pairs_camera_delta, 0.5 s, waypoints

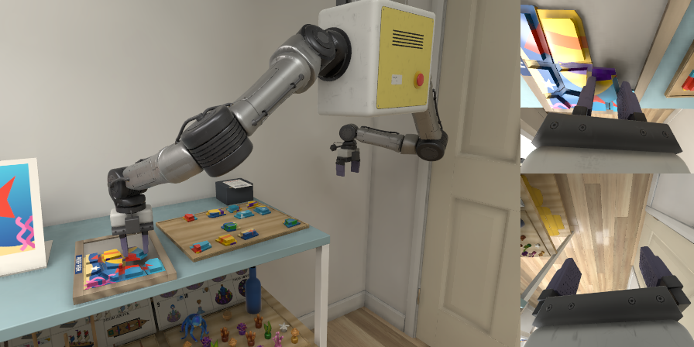R 389 -9 1531, 2 97 23, 77 -16 62, 94. L -314 188 869, 2 97 22, 94 -10 33, 36. Base. Camera 1287, -2 -97 -23

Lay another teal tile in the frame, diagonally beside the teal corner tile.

R: position x=+0 y=+0 z=+0 | L: position x=+0 y=+5 z=+1 rotation rx=+0.1 ry=-0.1 rz=+0.0 grip=-4 | base forward=+0 left=+0 turn_left=+0.0
